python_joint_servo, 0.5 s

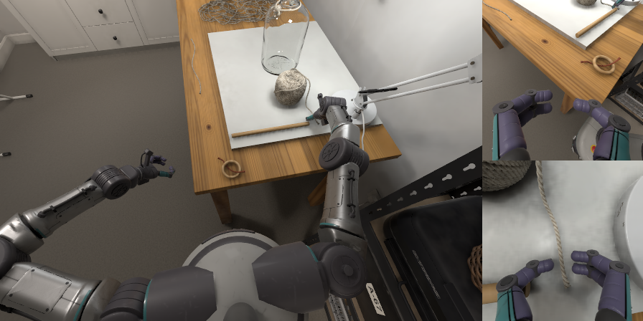R joints 97 31 22 28 -26 -42 69, 513 -401 771, 46 -14 -88, -1 -99 15, 17, tips 0 -14 84, 8 14 85, -8 14 85. L joints 126 64 45 121 -84 -21 91, 369 144 853, 49 -59 -64, -77 -64 0, 21, tips 0 17 84, 8 -15 85, -8 -15 85. Torso joints 192. Camera 44 -12 1412, 47 -9 -88, -19 -98 0
right.servo_j([1.686, 0.534, 0.385, 0.489, -0.453, -0.726, 1.212])
right.gripper.move(0.017)
right.move_thumb(0.000, -0.014, 0.084)
right.move_index(0.008, 0.014, 0.085)
right.move_middle(-0.008, 0.014, 0.085)
left.servo_j([2.191, 1.115, 0.780, 2.119, -1.466, -0.373, 1.585])
left.gripper.move(0.021)
left.move_thumb(0.000, 0.017, 0.084)
left.move_index(0.008, -0.015, 0.085)
left.move_middle(-0.008, -0.015, 0.085)
torso.move(0.192)

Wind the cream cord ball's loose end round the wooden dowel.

right.servo_j([1.659, 0.529, 0.394, 0.463, -0.444, -0.722, 1.207])
right.gripper.move(0.008)
right.move_thumb(0.000, -0.010, 0.084)
right.move_index(0.008, 0.009, 0.085)
right.move_middle(-0.008, 0.009, 0.084)
left.servo_j([2.191, 1.113, 0.781, 2.118, -1.465, -0.372, 1.585])
left.move_thumb(0.000, 0.017, 0.085)
left.move_middle(-0.008, -0.015, 0.084)
